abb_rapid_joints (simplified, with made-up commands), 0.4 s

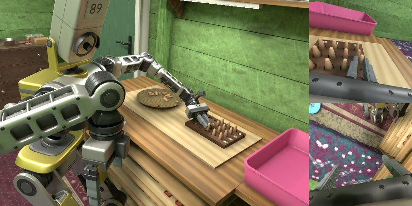R joints 159 75 -131 117 -65 106 -141, 318 -347 254, 0 0 -100, 0 100 0, 110. L joints 82 71 -111 85 7 34 -112, 539 306 62, 61 -72 -34, -76 -65 1, 15. Torso joints 341. Base. Camera 487 -716 636, -18 88 -43, 97 23 6
T_ROB_R: MoveAbsJ [158.6,75.4,-131.3,117.1,-64.9,106.4,-140.6], v10, fine, tool0;
T_ROB_R: g_MoveTo 110.0;
T_ROB_L: MoveAbsJ [82.3,70.9,-111.2,84.6,7.0,33.6,-111.7], v10, fine, tool0;
T_ROB_L: g_MoveTo 15.0;
Set_torso [340.9];
Set_base [0.0,0.0,0.0];

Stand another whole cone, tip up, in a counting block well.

T_ROB_L: MoveAbsJ [80.3,70.1,-110.3,83.8,8.3,33.4,-113.4], v30, fine, tool0;
T_ROB_L: g_MoveTo 5.0;
